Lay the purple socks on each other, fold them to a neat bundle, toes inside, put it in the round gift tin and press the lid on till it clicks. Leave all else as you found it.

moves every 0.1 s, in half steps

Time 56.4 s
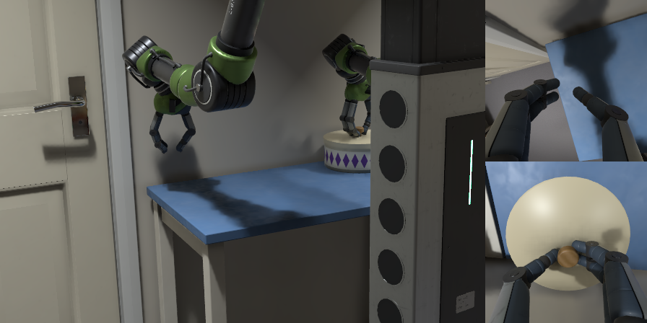C514 R578611760500600501418500443018t500483644i512517645m488518645e596561670 L454604700491598518599508507020t500519646i512482647m488482647e489556619

R503538499t500517493i500487496m500486496
R503538499t500519492i500486495m500485495
Rt500520491i500484495m500484495
Rt500522490i500483494m500482494
Rt500523490i500482494
Rm500481494
R503532499
R503520499
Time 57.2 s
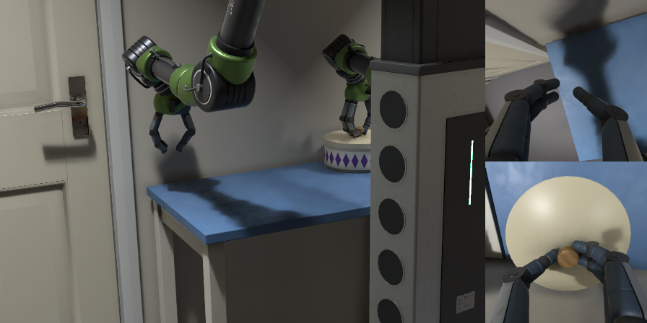C514 R578611760500600501418500443018t500483643i512517644m488518645e596561670 L453604700491598518599508507020t500519646i512482647m488482647e489556619

R503508499
R501500498
R501492498
R501484498
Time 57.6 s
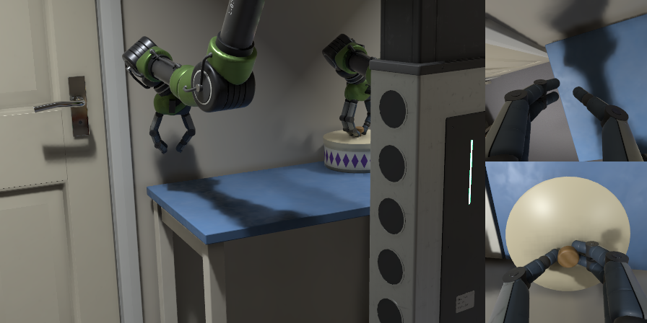C514 R578611760500600500418500443017t500483643i512517645m488518645e596561670 L453605701491598517599508507020t500519646i512482647m488482647e489556619

R502478496
R502474496t500521490m500482493
R502478496t500520491i500484494m500483494
Rt500519492m500484495
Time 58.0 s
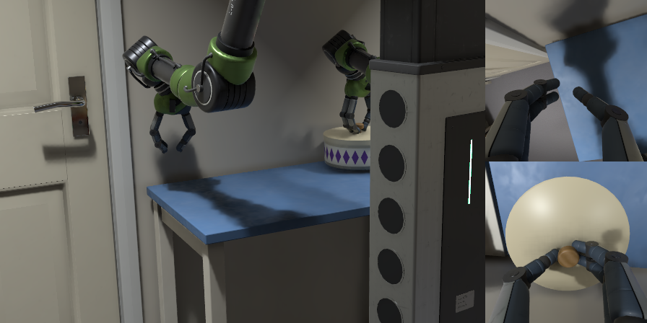C514 R578608760500600500418500443017t500483643i512517645m488518645e596561670 L454604701491598517599508507020t500519646i512482647m488482647e489556619

R501492498i500485495
R501494498t500518492m500485495
Ri500486495
Rt500517493m500486495
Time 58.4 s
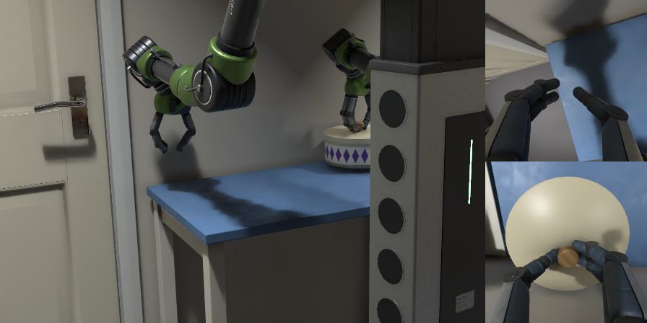C514 R578608760500600500418500443017t500483644i512517645m488518646e596561670 L454604701491598517599508507020t500519646i512482647m488482647e489556619

Ri500487495
Rm500487495
R501502498
R501508498t500516494
R501514498i500488496
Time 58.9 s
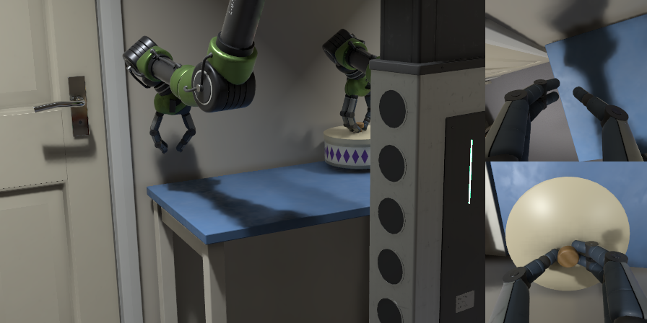C514 R578608760500600500418500443017t500483644i512517645m488518645e596561670 L454604701491598517599508507020t500519646i512482647m488482647e489556619

R501516498m500487496
R501516498
R501512498
hold
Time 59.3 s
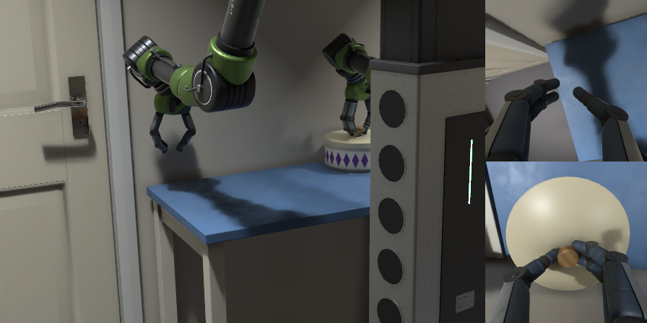C514 R578611760500600500418500443017t500483644i512517645m488518646e596561670 L454604701491598517599508507020t500519646i512482647m488482647e489556619

R501502498
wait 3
R501502498t500508497i500494498m500494498
Rt500499500i500499500m500499500
Rt500498500i500501500m500501500
Rt500497500i500503500m500503500
Rt500497500i500504500m500504500
R501502498t500491501i500510501m500510501
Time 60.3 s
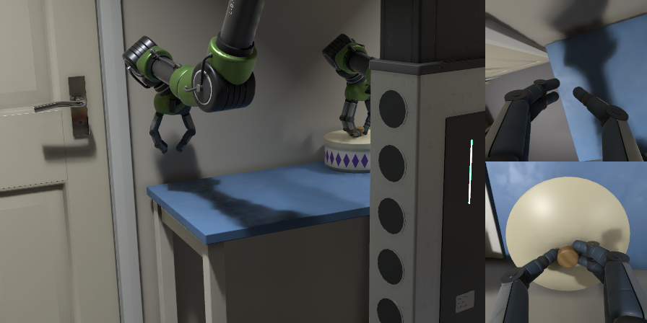C514 R578611760500600500418500443021t500480644i512518645m488519645e596561670 L454604701491598517599508507020t500519646i512482647m488482647e489556619

Rt500484501i500517501m500516501
Rt500482501i500519501m500518501
Rt500484501i500517501m500516501
Rt500489501i500513501m500512501
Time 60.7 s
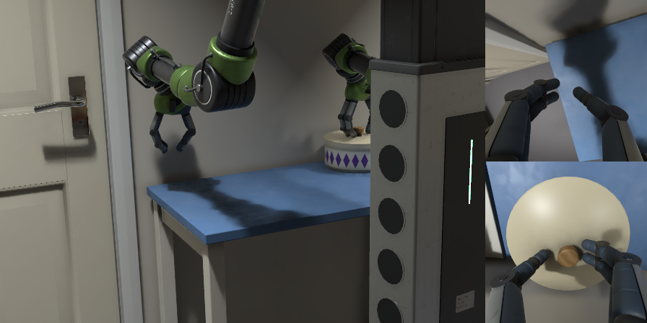C514 R578611760500600500418500443053t500463645i512533646m488534646e596561670 L454604701491598517599508507020t500519646i512482647m488482647e489556619

R500494496t500496501i500505501m500505501
R500478496t500509499i500494500m500494500
R501454492t500522496i500483498m500483498
R504430485t500530492i500476495m500476495
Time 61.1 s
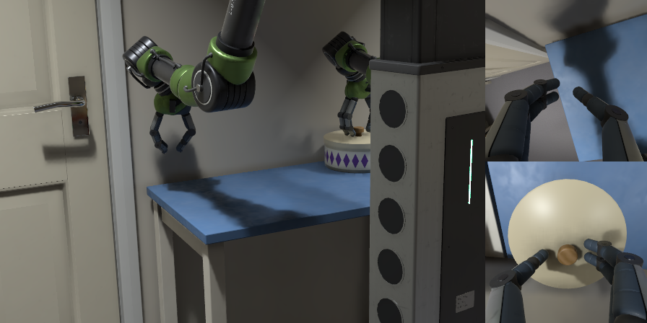C514 R578609760500600500418500443046t500468644i512532646m488532646e596561670 L454604701491598517599508507020t500519646i512482647m488482647e489556619

R509416463t500523493
R517412435t500487503i500509502m500509502
R522416414t500479506
R525424400
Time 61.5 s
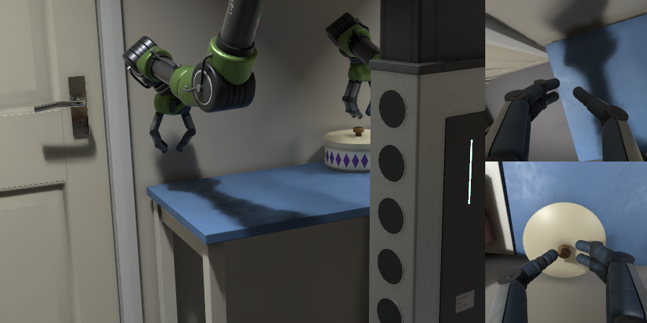C514 R580595752500600501418500443036t500473644i512526646m488527646e598563665 L454604701491598517599508507020t500519646i512482647m488482647e489556619

R524436399
R522448409
R516462433
R511478459
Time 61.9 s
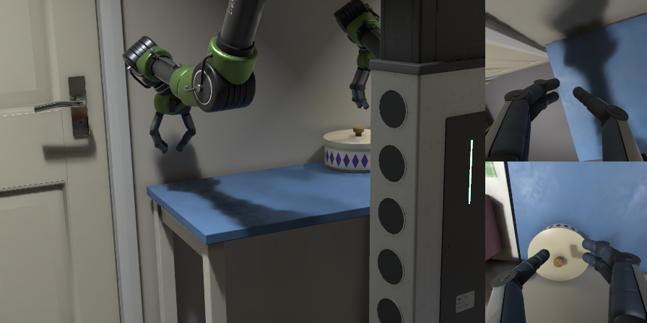C514 R584586738500600501418500443049t500466645i512532647m488532647e602565655 L454604701491598517599508507020t500519646i512482647m488482647e489556619

hold
hold
hold
hold
